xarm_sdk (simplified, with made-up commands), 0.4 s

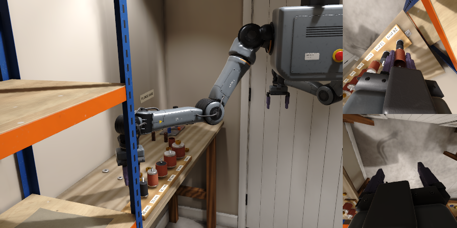R 534 8 180, 0 0 -100, 0 -100 0, 94. L -301 693 134, 0 0 -100, -37 93 0, 30. Base. Camera -1302 432 668, 96 10 -27, 10 -99 -4
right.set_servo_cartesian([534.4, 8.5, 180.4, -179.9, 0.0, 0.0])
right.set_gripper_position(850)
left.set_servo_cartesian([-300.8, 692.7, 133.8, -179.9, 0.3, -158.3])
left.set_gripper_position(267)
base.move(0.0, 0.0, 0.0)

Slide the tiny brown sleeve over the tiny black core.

right.set_servo_cartesian([534.6, 8.2, 180.5, -180.0, 0.0, 0.0])
left.set_servo_cartesian([-300.7, 691.4, 113.9, -180.0, 0.0, -157.9])
left.set_gripper_position(178)
base.move(-0.1, 0.0, 0.0)
